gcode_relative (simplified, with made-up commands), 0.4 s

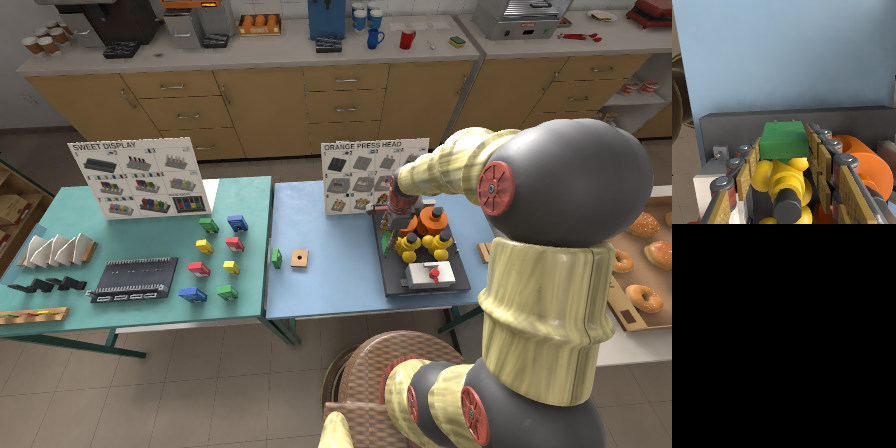R 481 43 172, 0 -1 -100, 99 12 0, 51. Base. Camera 48 197 926, 53 3 -85, 6 -100 0

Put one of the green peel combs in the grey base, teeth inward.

G91 G1 X-1.0 Y-0.1 Z-6.3 A0.0 B0.0 C0.0 S41.7
